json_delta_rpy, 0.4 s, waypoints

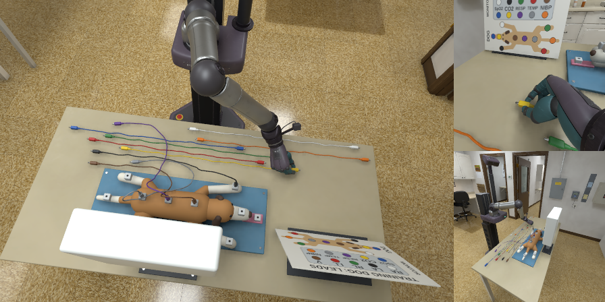R 447 432 24, 0 61 -79, 100 0 0, 1, tips 16 35 124, 16 57 125, 6 44 65, -10 41 57, -22 41 52. Base. Camera 920 159 1079, -44 0 -90, -12 99 5

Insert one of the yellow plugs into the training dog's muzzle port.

{"arm": {"position": {"x": -6.5, "y": -18.5, "z": 71.9}, "rotation": {"roll": -9.2, "pitch": -0.5, "yaw": -0.6}, "grip": 0.00, "thumb": {"thumb_x": 1.1, "thumb_y": 8.5, "thumb_z": -2.6}, "index": {"index_x": 0.9, "index_y": -8.6, "index_z": -2.8}, "middle": {"middle_x": 0.0, "middle_y": 1.0, "middle_z": -1.4}, "ring": {"ring_x": -0.1, "ring_y": 2.3, "ring_z": -1.7}, "little": {"little_x": 0.1, "little_y": 0.6, "little_z": -1.1}}, "base": {"forward": 0.0, "left": 0.1, "turn_left": 0.0}}
